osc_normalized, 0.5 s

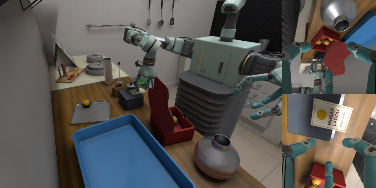R 424 -167 116, 3 -11 -99, -90 44 -8, 62, tips 0 -39 146, 34 20 146, -34 19 147. L 374 290 250, 26 -50 -82, 73 66 -17, 81, tips 0 49 147, 42 -24 147, -42 -24 147. Base. Camera 884 399 503, -53 -69 -50, -80 60 2

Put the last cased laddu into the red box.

[0.667, -0.601, 0.010, 0.038, -0.100, 0.162, 0.13, 0.000, 0.000, 0.000, 0.000, 0.000, 0.000, 0.000, 0.000, 0.000, 0.000, 0.000, 0.000, 0.000, 0.000, 0.000, -0.15, 0.000, 0.000, 0.000, 0.000, 0.000, 0.000, 0.000, 0.000, 0.000, 0.000, 0.000, 0.000]
